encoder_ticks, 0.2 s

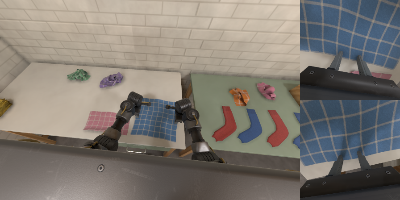R joints 11 -3 -10 83 -17 -94 -58, 468 -155 818, 0 0 -100, 100 -6 0, 44. L joints 14 -4 -14 78 -8 -93 -71, 487 135 817, 0 0 -100, -100 7 0, 44. Torso joints 915. Base. Head 6 57. Camera 120 7 1597, 54 5 -84, 10 -99 0
2169,2013,1931,2993,1850,976,1383,44,2206,2002,1884,2938,1954,994,1244,44,915,0,0,2048,2113,2699

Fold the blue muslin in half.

2170,2015,1928,2986,1851,983,1384,44,2205,2003,1884,2936,1954,997,1244,44,915,0,0,2048,2114,2699
